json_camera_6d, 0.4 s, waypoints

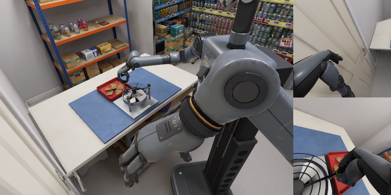R -174 -127 1365, 6 76 64, -99 0 10, 17, tips 16 28 123, 25 60 124, 6 61 124, -13 40 60. L 23 128 357, 5 76 65, 99 -12 6, 96, tips 17 13 122, 29 -106 123, 6 -107 125, -18 -107 121. Base. Camera 946, -5 -76 -65
{"right": {"position": [-0.174, -0.127, 1.365], "rotation": [-0.079, 0.646, -0.759, -0.995, -0.002, 0.102], "gripper": 0.017, "thumb": [0.016, 0.028, 0.123], "index": [0.025, 0.060, 0.124], "middle": [0.006, 0.061, 0.124], "ring": [-0.013, 0.040, 0.060]}, "left": {"position": [0.023, 0.128, 0.357], "rotation": [-0.124, -0.640, 0.758, 0.991, -0.121, 0.060], "gripper": 0.096, "thumb": [0.017, 0.013, 0.122], "index": [0.029, -0.106, 0.123], "middle": [0.006, -0.107, 0.125], "ring": [-0.018, -0.107, 0.121]}, "base": [0.000, 0.000, 0.000]}

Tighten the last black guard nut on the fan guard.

{"right": {"position": [-0.176, -0.130, 1.365], "rotation": [-0.817, 0.404, -0.411, -0.574, -0.508, 0.642], "gripper": 0.002, "thumb": [0.019, 0.045, 0.118], "index": [0.024, 0.052, 0.122], "middle": [0.006, 0.052, 0.120], "ring": [-0.013, 0.041, 0.057]}, "left": {"position": [0.024, 0.129, 0.357], "rotation": [-0.124, -0.640, 0.758, 0.991, -0.120, 0.061], "gripper": 0.096, "thumb": [0.017, 0.013, 0.122], "index": [0.029, -0.106, 0.123], "middle": [0.006, -0.107, 0.125], "ring": [-0.018, -0.107, 0.121]}, "base": [0.000, 0.000, 0.000]}
